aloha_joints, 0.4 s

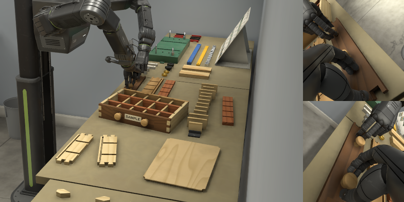R joints 116 29 -145 124 84 -8 6, 381 -52 35, -1 -1 -100, 14 99 -1, 30, tips 13 17 105, 20 60 105, 5 60 105, -9 36 47, -18 35 43. L joints 100 53 -125 123 99 -34 -33, 379 121 26, 0 6 -100, 0 100 6, 39, tips 13 -13 105, 19 -64 106, 5 -65 105, -8 -34 55, -18 -32 50. Torso joints 720. Base. Camera 884 -1865 720, -20 91 -38, 97 23 4
[1.741, 0.925, -2.174, 2.140, 1.732, -0.594, -0.577, 0.48, 0.013, -0.013, 0.105, 0.019, -0.064, 0.106, 0.005, -0.065, 0.105, -0.008, -0.034, 0.055, -0.018, -0.032, 0.050, 2.033, 0.514, -2.525, 2.160, 1.469, -0.136, 0.105, 0.37, 0.013, 0.017, 0.105, 0.020, 0.060, 0.105, 0.005, 0.060, 0.105, -0.009, 0.036, 0.047, -0.018, 0.035, 0.043, 0.720, 0.000, 0.000, 0.000]

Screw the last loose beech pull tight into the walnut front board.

[1.738, 0.914, -2.185, 2.134, 1.713, -0.596, -0.562, 0.50, 0.013, -0.013, 0.105, 0.020, -0.066, 0.106, 0.006, -0.066, 0.106, -0.008, -0.034, 0.055, -0.018, -0.032, 0.050, 1.839, 0.658, -2.266, 2.077, 1.912, -0.420, -0.595, 0.36, 0.013, 0.018, 0.105, 0.020, 0.059, 0.105, 0.005, 0.060, 0.106, -0.009, 0.034, 0.053, -0.018, 0.034, 0.047, 0.719, 0.000, 0.000, 0.000]
